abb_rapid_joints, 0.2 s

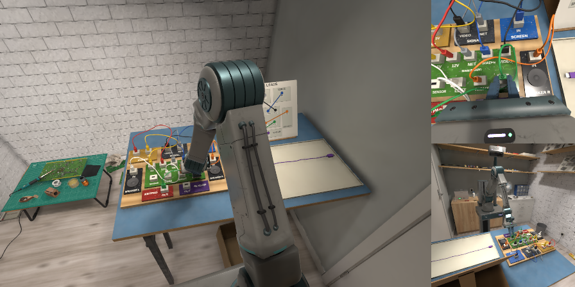R joints -2 35 8 126 38 -19 -28, 579 52 873, 57 -5 -82, -8 -100 0, 16. Torso joints 534. Base. Head -16 43. Camera 3 127 1551, 71 -20 -68, -28 -96 0
MoveAbsJ [-1.8,34.9,8.3,126.2,37.7,-18.8,-27.9], vmax, fine, tool0;
g_MoveTo 15.9;
Set_torso [533.9];
Set_base [0.0,0.0,0.0];
Set_head [-16.1,42.8];

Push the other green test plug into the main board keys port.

MoveAbsJ [-1.5,36.1,8.8,126.0,37.2,-19.6,-27.5], vmax, fine, tool0;
g_MoveTo 0.0;
Set_base [-0.1,0.0,0.0];
